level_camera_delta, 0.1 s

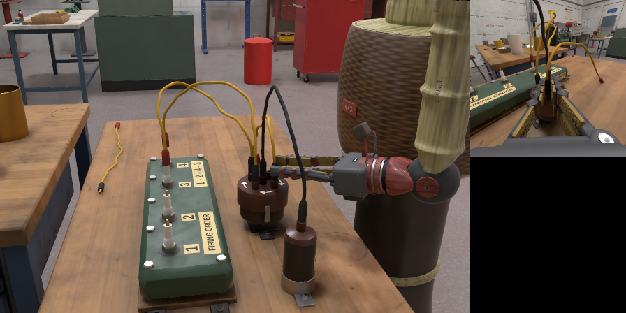R 93 372 816, -83 18 53, 54 -1 84, 12. Base. Camera 512, 0 39 92, 100 0 0

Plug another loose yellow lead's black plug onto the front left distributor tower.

R500499500500500500512 B500500500
